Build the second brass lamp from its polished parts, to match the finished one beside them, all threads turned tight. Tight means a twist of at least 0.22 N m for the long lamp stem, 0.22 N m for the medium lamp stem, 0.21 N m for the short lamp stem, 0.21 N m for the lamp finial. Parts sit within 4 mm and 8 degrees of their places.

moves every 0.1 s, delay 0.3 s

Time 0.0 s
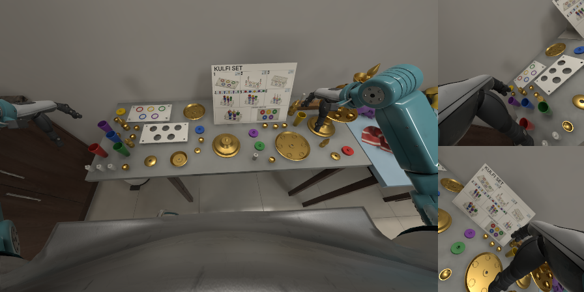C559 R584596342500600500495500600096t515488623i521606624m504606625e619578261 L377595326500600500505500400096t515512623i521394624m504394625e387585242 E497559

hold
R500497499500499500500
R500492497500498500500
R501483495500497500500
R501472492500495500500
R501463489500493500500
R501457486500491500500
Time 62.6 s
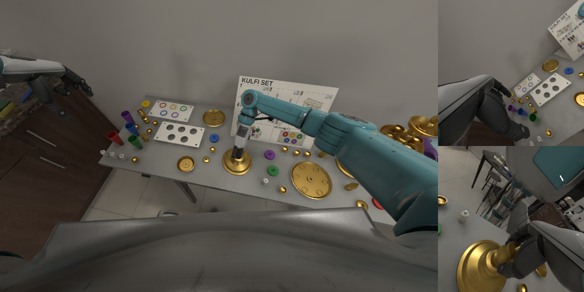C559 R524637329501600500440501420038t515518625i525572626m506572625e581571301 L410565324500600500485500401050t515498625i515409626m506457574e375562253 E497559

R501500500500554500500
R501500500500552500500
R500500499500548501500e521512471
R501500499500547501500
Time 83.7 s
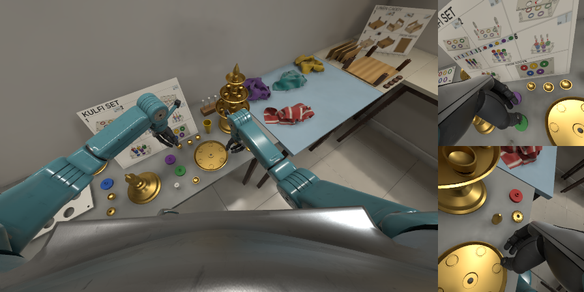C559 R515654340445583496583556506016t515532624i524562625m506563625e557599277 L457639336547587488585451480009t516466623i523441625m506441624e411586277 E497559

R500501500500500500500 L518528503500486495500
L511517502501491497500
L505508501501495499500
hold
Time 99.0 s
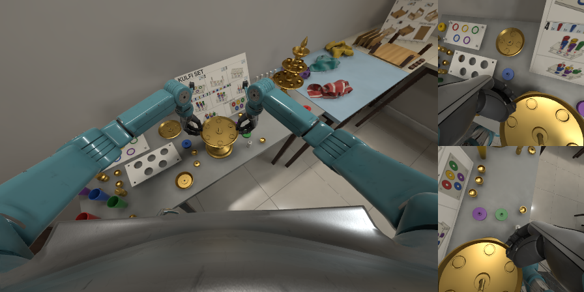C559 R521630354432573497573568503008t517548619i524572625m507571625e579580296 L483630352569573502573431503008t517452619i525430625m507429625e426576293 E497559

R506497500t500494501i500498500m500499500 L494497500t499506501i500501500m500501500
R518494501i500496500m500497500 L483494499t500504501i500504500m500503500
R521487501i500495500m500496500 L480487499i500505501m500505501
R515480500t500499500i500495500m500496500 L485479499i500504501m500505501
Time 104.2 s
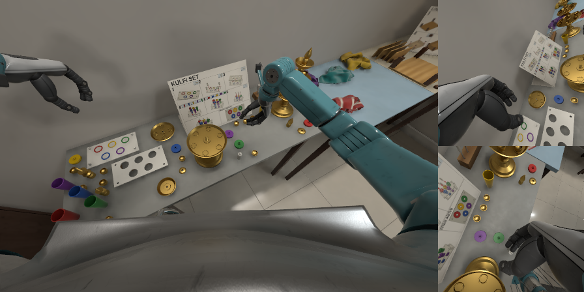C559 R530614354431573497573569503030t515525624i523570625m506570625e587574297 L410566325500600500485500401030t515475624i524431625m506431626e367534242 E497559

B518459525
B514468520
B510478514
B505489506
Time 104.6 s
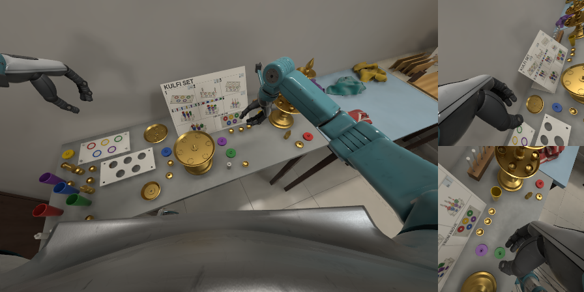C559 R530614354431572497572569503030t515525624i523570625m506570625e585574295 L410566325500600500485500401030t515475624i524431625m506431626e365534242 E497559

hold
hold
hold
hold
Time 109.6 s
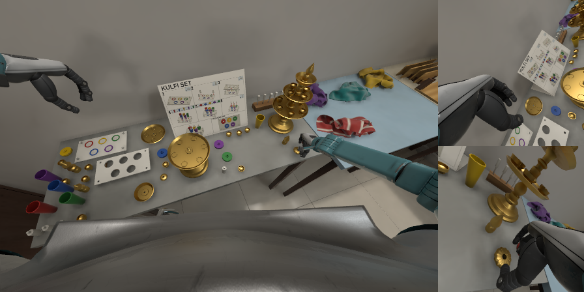C559 R607666346500600500521500598033t515514609i516580610m506544574e619575266 L410566325500600500485500401030t515475624i524431625m506431626e367534242 E497559

hold
hold
Rt501503498i500498498
Rt502505498i501495498
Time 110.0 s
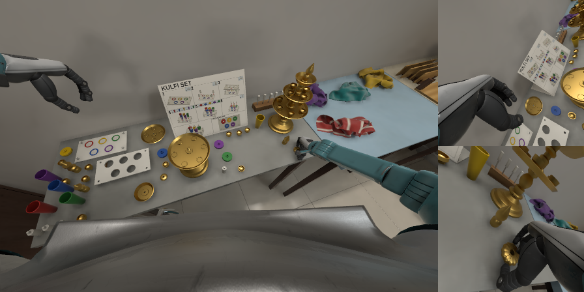C559 R607669346499600500521500598032t515514608i516579609m506544574e617577267 L410566325500600500485500401030t515475624i524431625m506431626e367534242 E497559

hold
Rt501505500i501495500
Rt500503500i500500501
Ri500497499m500500499
Rt500507498i501493498m500500497
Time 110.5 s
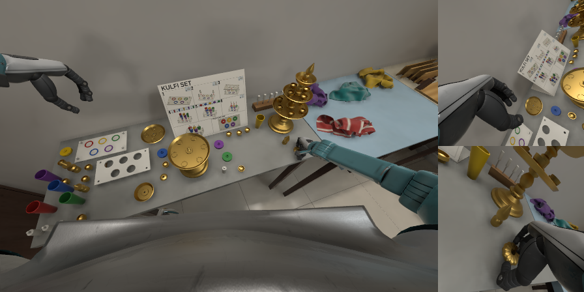C559 R607670346499600500521500598025t516519607i516575607m506544574e617577267 L410566325500600500485500401030t515475624i524431625m506431626e367534242 E497559

Rt501510498i502489497
Rm500500497
Rt501510498i501490497m500500497
R500500500m500500497
R500497500m500500497e502496502
R500494500m500500497e504494501
R500490501e506493500
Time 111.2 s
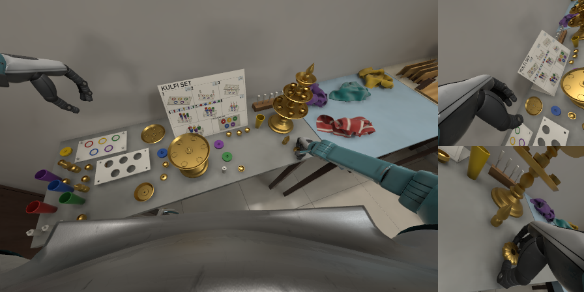C559 R607670346499600500521500598023t516521606i517574607m506544569e617577267 L410566325500600500485500401030t515475624i524431625m506431626e367534242 E497559

R499487500m500500497
R500480500
R500473500500499500500
R499471500500498500500m500501498
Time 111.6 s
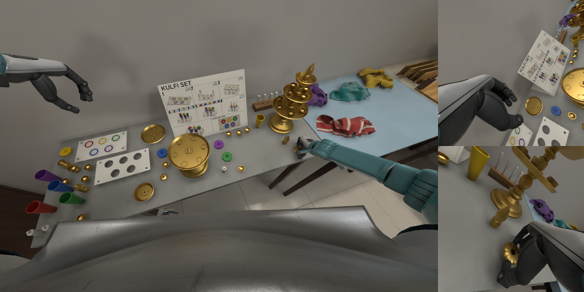C559 R606667346500600500521500598023t516521607i517574607m506544566e619574267 L410566325500600500485500401030t515475624i524431625m506431626e367534242 E497559

R496473499500497500500
R484476498500495500500
R470478496500493500500
R458480495500491500500
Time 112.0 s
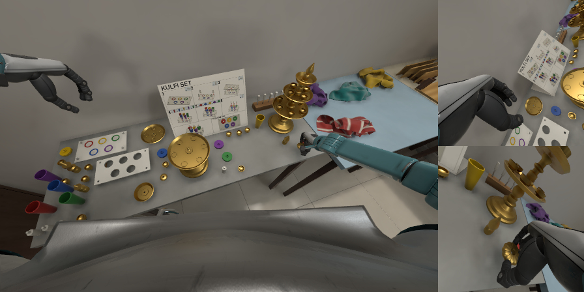C559 R606656346500600500519500598023t516521607i517574607m506544563e625567265 L410565325500600500485500401030t515475624i524431625m506431626e367534242 E497559

R451481494500491500500
R448482493500491500500e495502508
R447484492499491500500e493503511
R447484493499490501500
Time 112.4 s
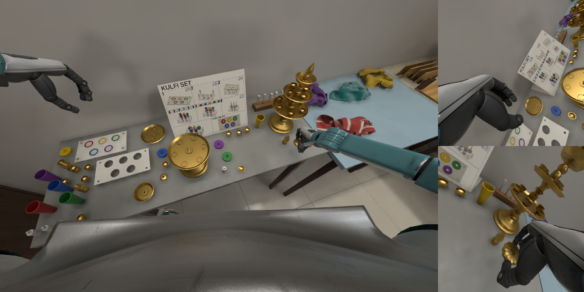C559 R592647344500600501508499600023t516521607i517574607m506545563e625566265 L410565325500600500485500401030t515475624i524431625m506431626e367534242 E497559

R447484493500490501500
R447483493500491500500
R447483493500491500500
R448484493500491500500
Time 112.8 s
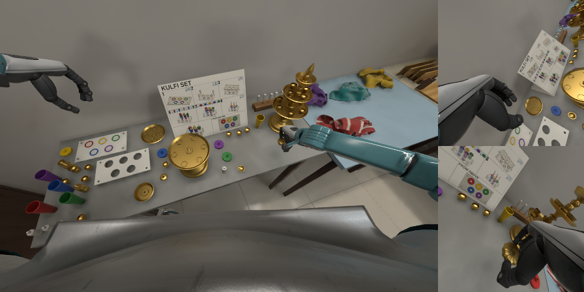C559 R566639341500600500493500600023t516521607i517574607m506545563e621569270 L410566325500600500485500401030t515475624i524431625m506431626e367534242 E497559

R448484492499491500500e478509521
R447483493499490500500e475508523
R447483493500491500500e472509523
R447485492500491501500e469509522
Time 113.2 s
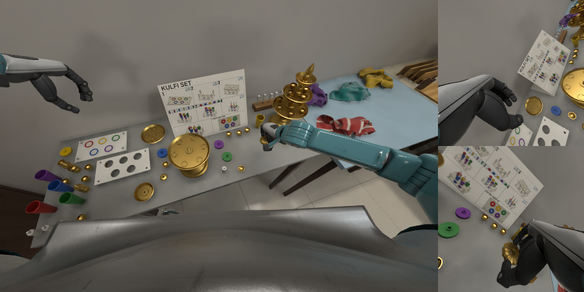C559 R547633338500600500481500598023t516521607i517574607m506545563e613574278 L410566325500600500485500401030t515475624i524431625m506431626e367534242 E497559

R447485493500491501500e466508522
R447487493500491500500e462507522
R446490492500491500500e459507520
R445493493500492500500e457506517
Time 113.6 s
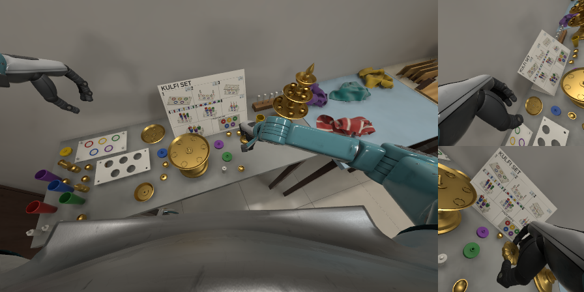C559 R521625334499600500466500594023t516521607i517574607m506545563e599578287 L410566325500600500485500401030t515475624i524431625m506431626e367534242 E497559

R445497493500493500500e455505514
R446501492500493501500e454504510
R446504492500494501500e454504507
R449506493501494500500e455503504
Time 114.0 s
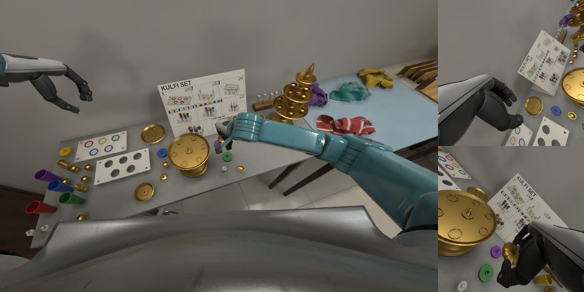C559 R497622331500600500455500589023t516521607i517574607m506545563e580580295 L410566325500600500485500401030t515475624i524431625m506431626e367534242 E497559

R454507494501495500500e460502501
R467505495500497501500
R480503497500498501500
R491502498
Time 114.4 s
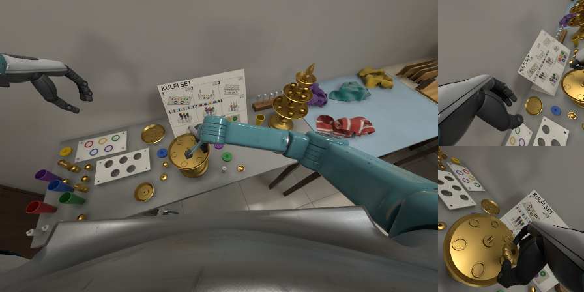C559 R478625328500600500448500585023t516521607i517574607m506545563e561581297 L410566325500600500485500401030t515475624i524431625m506431626e367534242 E497559

hold
hold
hold
hold
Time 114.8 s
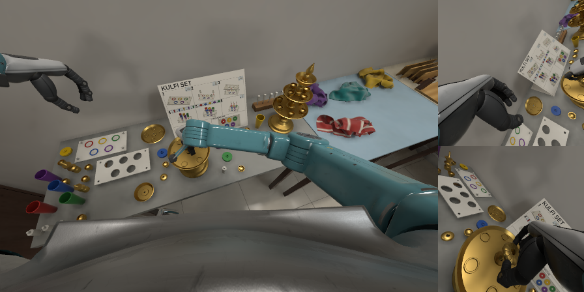C559 R470626327500600500446500584023t516521607i517574607m506545563e556582296 L410566325500600500485500401030t515475624i524431625m506431626e367534242 E497559

R500502500
R500505500
R499507500
R499506500
R500505500
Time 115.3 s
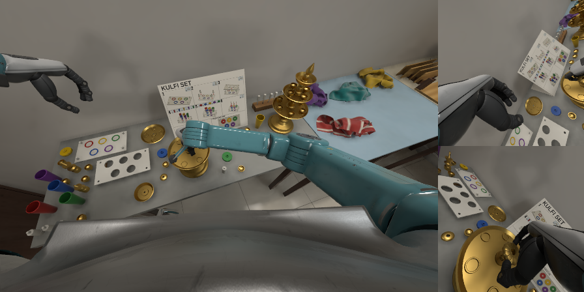C559 R470627327499600500446500584023t516521607i517574607m506545563e556582296 L410566325500600500485500401030t515475624i524431625m506431626e367534242 E497559

R501504500
R501503500
hold
hold
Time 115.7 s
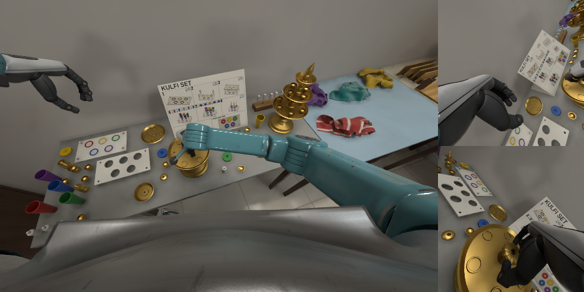C559 R470630327499600500446500584023t516521607i517574607m506545563e556583295 L410566325500600500485500401030t515475624i524431625m506431626e367534242 E497559

hold
R500503500
R499506500
R499509500
R500509500
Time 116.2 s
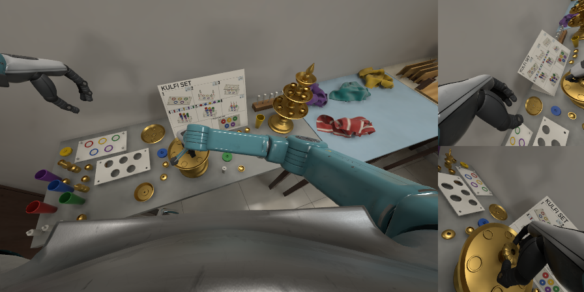C559 R470631327499600500446500584023t516521607i517574607m506545563e556583295 L410566325500600500485500401030t515475624i524431625m506431626e367534242 E497559

R500508500
R500505500
R500503500
hold
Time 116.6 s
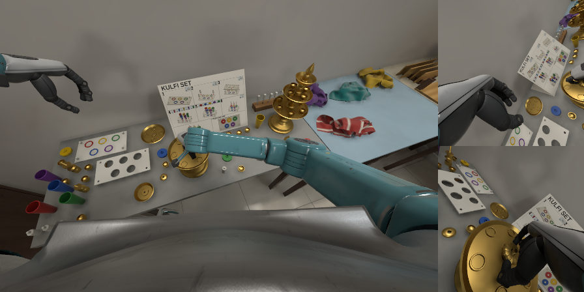C559 R470635327499600500446500584023t516521607i517574607m506545563e556584294 L410566325500600500485500401030t515475624i524431625m506431626e367534242 E497559

hold
Rt500505498i500495499
Rt500500501i500499500
Rt500499500i500501500
Rt500498500i500501500
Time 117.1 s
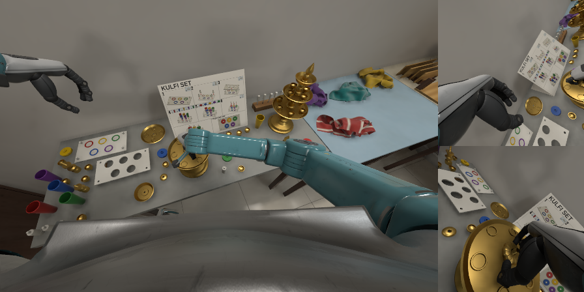C559 R470635327499600500446500584024t516521607i517574607m506545563e556585294 L410566325500600500485500401030t515475624i524431625m506431626e367534242 E497559

Rt499498500i500502500
Rt499497500i500502500
Rt499494503i499506505m500499504
Rt500495503i499504504m500498507
Rt500497503m500499507
hold
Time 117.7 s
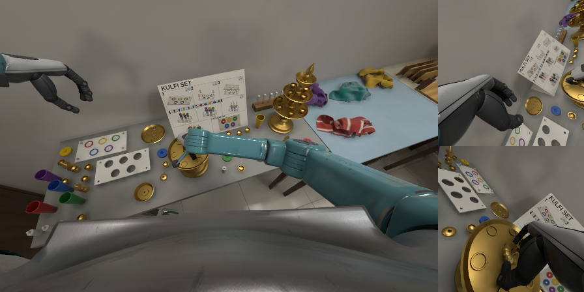C559 R470635327499600500446500584029t515517607i516577607m506545563e556585294 L410566325500600500485500401030t515475624i524431625m506431626e367534242 E497559

R500499500m500500505
R499493500m500500506
R499483500m500501507
R499472500e501489510
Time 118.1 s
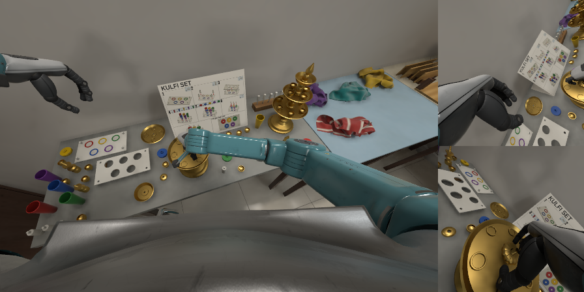C559 R470634327499600500446500584034t515513610i515581611m506543569e556585294 L410566325500600500485500401030t515475624i524431625m506431626e367534242 E497559

R503467500m500501501e503487511
R506467500m500500499e505488510
R515470501500501499500
R529473502500503499500
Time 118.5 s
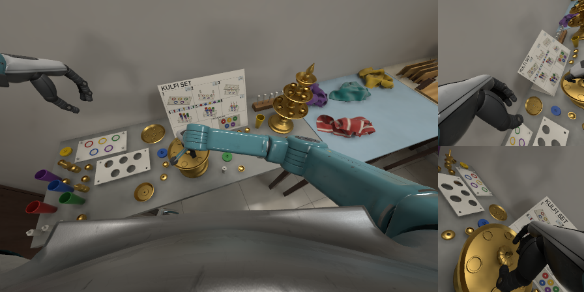C559 R470626327499600500446499584034t515513610i515581611m506544576e557581297 L410566325500600500485500401030t515475624i524431625m506431626e367534242 E497559

R540476502500504500500
R545476502500504500500
R546476502499504500500
R546476502499504499500e539487500
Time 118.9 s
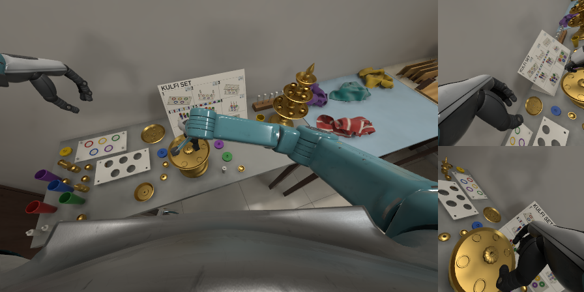C559 R479613328500600500448499586034t515513610i515581611m506543575e566578300 L410566325500600500485500401030t515475624i524431625m506431626e367534242 E497559

R547476502500504499500e539485498
R547476502500504499500e539486495
R547477502499505500500e538486492
R547477503499505500500e539484490
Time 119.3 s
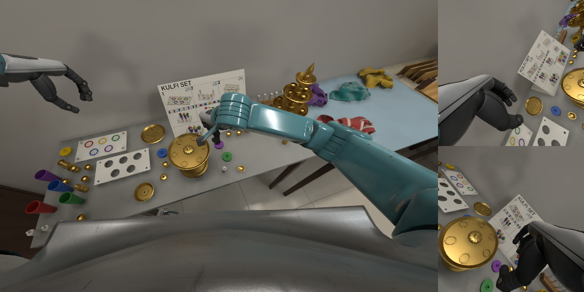C559 R499603329499600500454499589034t515513610i515581611m506543575e583573299 L410566325500600500485500401030t515475624i524431625m506431626e367534242 E497559

R547477503500504499500
R548478502500504499500
R548479502499504499500
R548479502499503500500
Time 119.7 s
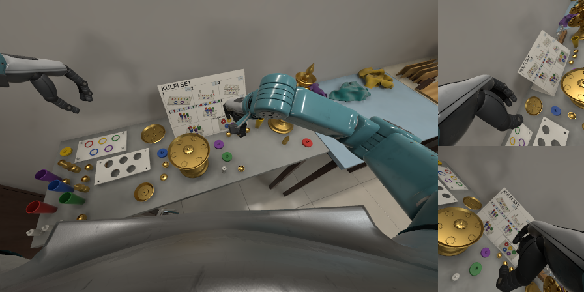C559 R521591330499600501460499592034t515513610i515581611m506543575e600567295 L410566325500600500485500401030t515475624i524431625m506431626e367534242 E497559

R548480502500503500500
R548481502500504500500
R548481502500504499500
R549481502500504499500
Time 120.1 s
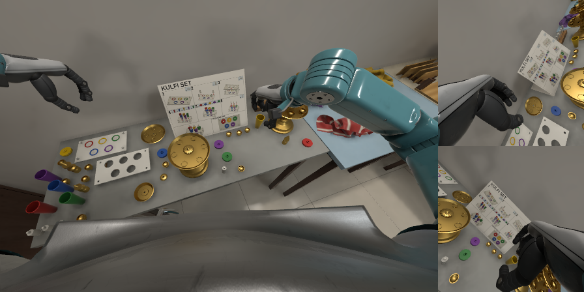C559 R540583330499600500464499593034t515513610i515581611m506543575e617558284 L410566325500600500485500401030t515475624i524431625m506431626e367534242 E497559

R549481503500504500500
R549481503499503500500
R547482502499503500500
R543483502500503500500
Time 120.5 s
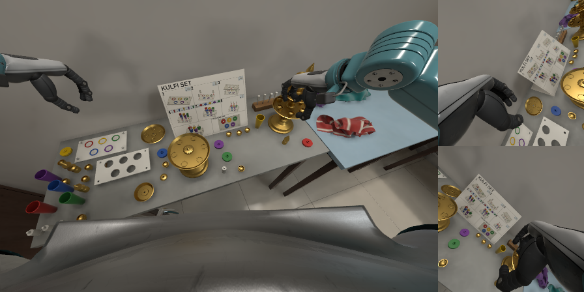C559 R561575331500600501470499595034t515513610i515581611m506543575e629548270 L410566325500600500485500401030t515475624i524431625m506431626e367534242 E497559

R534486502500503500500
R523491501
R513496501
hold
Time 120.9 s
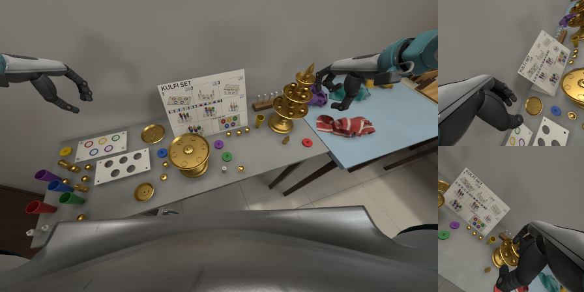C559 R580567332500600500474500597034t515513610i515581611m506543575e635538257 L410566325500600500485500401030t515475624i524431625m506431626e367534242 E497559

R501500500
hold
hold
B499505500
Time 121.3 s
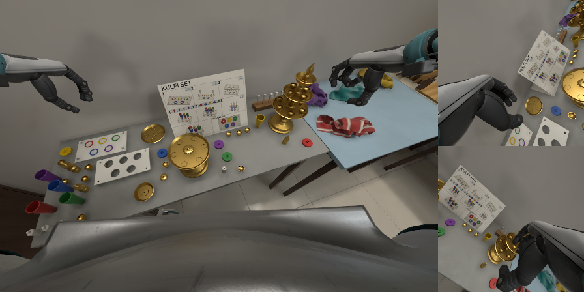C559 R585566332500600500475500597034t515513610i515581611m506543575e636537255 L410566325500600500485500401030t515475624i524431625m506431626e367534242 E497559

B496517500
B494531501
B492538501
B493535501
B495522500
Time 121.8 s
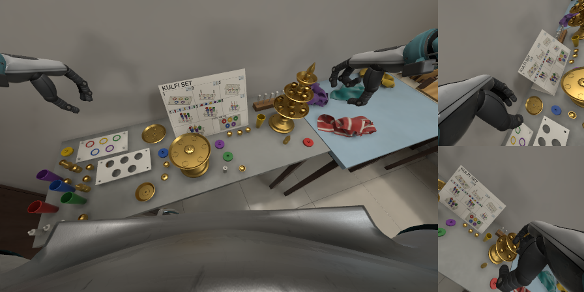C559 R585566332499600500475500597034t515513610i515581611m506543575e635537255 L410565325500600500485500401030t515475624i524431625m506431626e366534241 E497559

hold
hold
hold
hold
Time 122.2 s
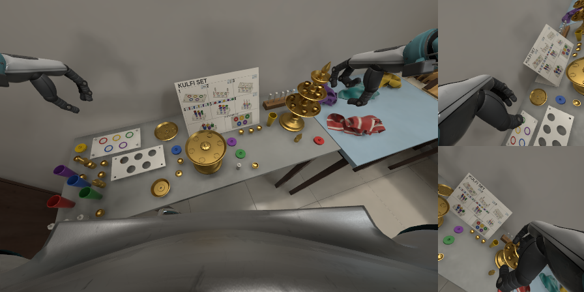C558 R585565332500600500475500597034t515513610i515581611m506543575e637537255 L410566325501600500485500401030t515475624i524431625m506431626e368534242 E497559

hold
hold
hold
hold
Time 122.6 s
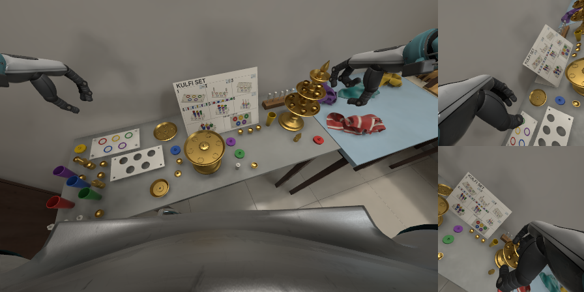C559 R585565332500600500475500597034t515513610i515581611m506543575e636537255 L410566325500600500485500401030t515475624i524431625m506431626e367534242 E497559

hold
E501500
E515497
E542490
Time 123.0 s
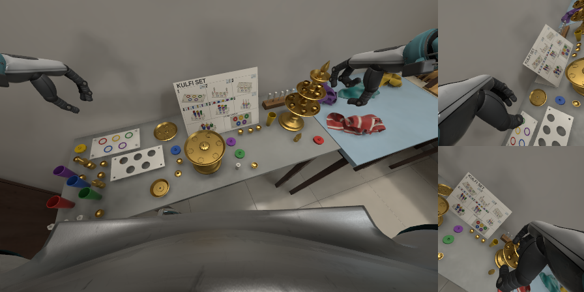C559 R585566332500600500475500597034t515513610i515581611m506543575e636537255 L410566325500600500485500401030t515475624i524431625m506431626e367534242 E497559

E576482
E606476
E624472
E628471
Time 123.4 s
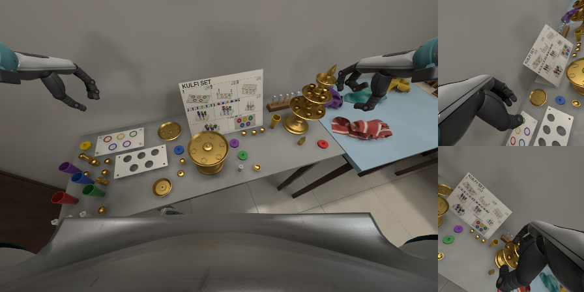C557 R599566318500600500490500599034t515513610i515581611m506543575e638537234 L425566337500600500471500404030t515475624i524431625m506431626e370534261 E506557

E616473
E589479
E554487
hold
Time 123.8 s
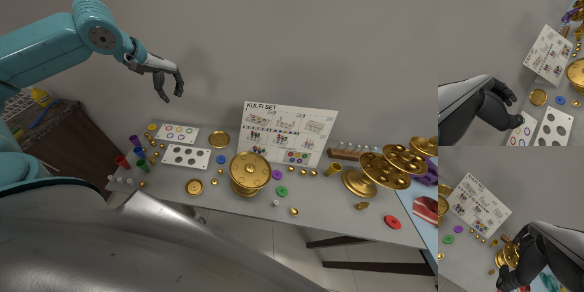C550 R627568262500600500537500593034t515513610i515581611m506543575e623539170 L482568359500600500430500429030t515475624i524431625m506431626e398536317 E533550

hold
hold
hold
hold
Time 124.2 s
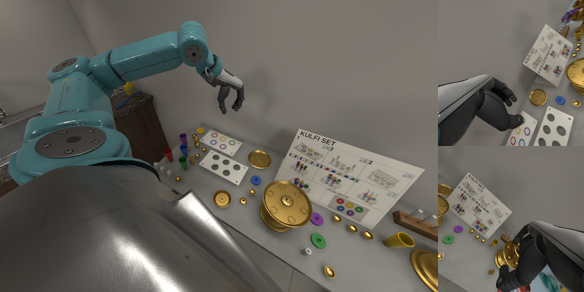C547 R631569230500600500559500581034t515513610i515581611m506543575e604540141 L514569359500600500415500448030t515475624i524431625m506431626e422537339 E547547

hold
L497505503500497500500t500503500i500497500m500497500
L493512508500493500500t500509500i500491500m500491500
L488522514500486500500t500510500i500490500m500491500
L482531520500480500500
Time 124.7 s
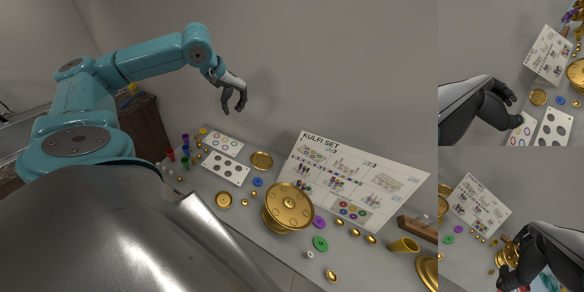C547 R631569230500600500559500581034t515513610i515581611m506543575e604540141 L513570360500600500415500447031t515476624i524430625m506430626e422537339 E548547

L479537524500476500500
L477540527500474500500
L476541528501473500500
L476541527501473500500
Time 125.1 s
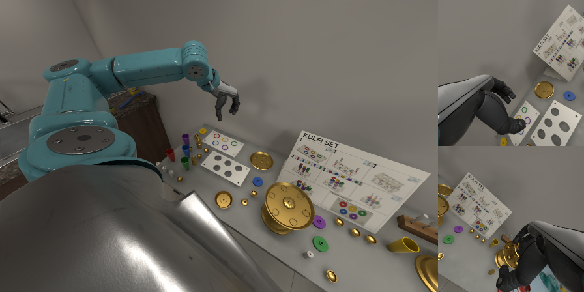C547 R631569230500600500559500581034t515513610i515581611m506543575e604540141 L507582368500600499433500426049t515485624i524421625m506421626e418538337 E548547

L477541527500474500500
L477542527500474500500
L476542527501473500500
L476541527501474500500
